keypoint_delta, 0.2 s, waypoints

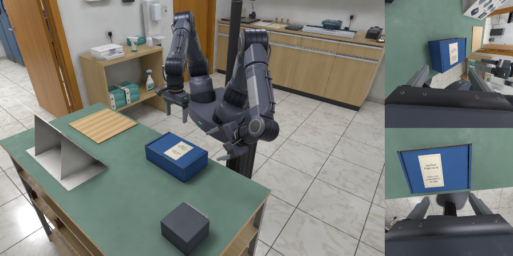R -68 558 991, 0 100 0, -75 0 66, 90. L 85 549 759, -58 64 51, -39 -76 52, 90. Base. Camera 770, 0 53 85, 100 0 0

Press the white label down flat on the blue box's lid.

done
